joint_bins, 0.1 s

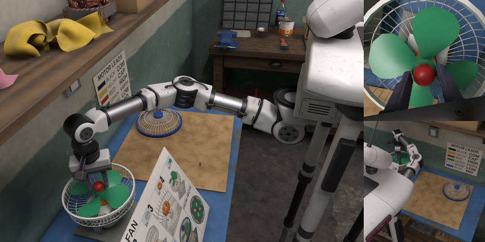R joints -2 103 -91 65 103 -95 121, 759 362 180, -1 0 -100, 81 59 -1, 40. Torso joints 657. Base. Camera 284 803 850, 31 -74 -59, -93 -36 -3

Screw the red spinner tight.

128 128 128 128 128 127 85 92 128 128 128 128
